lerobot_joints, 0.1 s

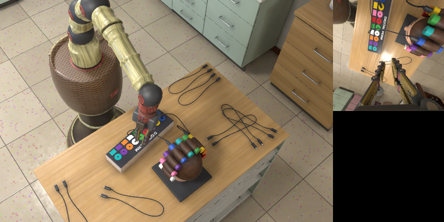R joints 22 25 13 70 -10 72 62, 638 -297 1174, -7 -15 -99, 98 15 -10, 21. Torso joints 260. Base. Camera 1103 -831 2437, -30 46 -83, 82 58 2
{"j1.pos": 22.4, "j2.pos": 25.3, "j3.pos": 13.3, "j4.pos": 69.8, "j5.pos": -9.8, "j6.pos": 72.5, "j7.pos": 61.7, "grip.pos": 16, "t1.pos": 259.7, "forward.pos": 0.0, "left.pos": 0.0, "turn_left.pos": 0.0}

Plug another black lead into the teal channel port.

{"j1.pos": 28.6, "j2.pos": 26.9, "j3.pos": 15.1, "j4.pos": 70.1, "j5.pos": -4.9, "j6.pos": 68.6, "j7.pos": 74.8, "grip.pos": 16, "t1.pos": 259.6, "forward.pos": 0.0, "left.pos": 0.0, "turn_left.pos": 0.0}
